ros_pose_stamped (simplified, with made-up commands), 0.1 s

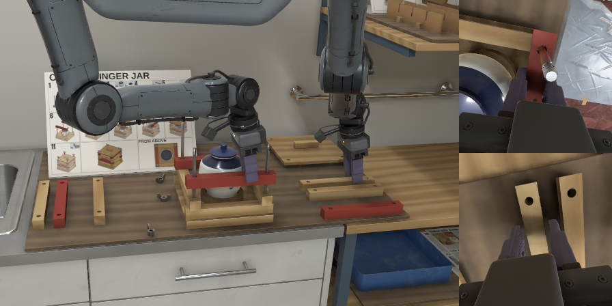R 539 -416 48, 4 -17 -98, -97 -26 0, 36. L 317 -120 135, 5 -16 -99, -97 -26 -1, 25. Base. Camera -885 -87 680, 92 1 -38, 3 -100 4
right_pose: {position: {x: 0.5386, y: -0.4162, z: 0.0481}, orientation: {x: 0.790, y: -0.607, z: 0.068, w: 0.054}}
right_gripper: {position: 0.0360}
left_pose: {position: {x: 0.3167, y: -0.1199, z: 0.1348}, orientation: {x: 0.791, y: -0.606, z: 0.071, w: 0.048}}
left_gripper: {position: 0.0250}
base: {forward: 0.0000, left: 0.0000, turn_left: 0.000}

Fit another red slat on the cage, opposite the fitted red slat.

right_pose: {position: {x: 0.5396, y: -0.4169, z: 0.0352}, orientation: {x: 0.790, y: -0.607, z: 0.069, w: 0.054}}
left_pose: {position: {x: 0.3164, y: -0.1200, z: 0.1117}, orientation: {x: 0.790, y: -0.607, z: 0.075, w: 0.043}}
left_gripper: {position: 0.0000}
base: {forward: 0.0001, left: 0.0000, turn_left: 0.000}
